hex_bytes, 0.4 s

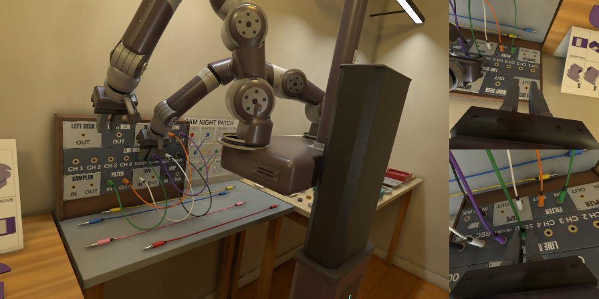R -262 244 888, -42 77 48, -75 0 -66, 12. L -312 121 689, -43 77 48, -76 -1 -65, 22. Base. Camera 456, 3 21 98, 99 -12 0

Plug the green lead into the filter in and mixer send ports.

7CF7FA82D800800800FEA8068017F7800800800C2D800800800
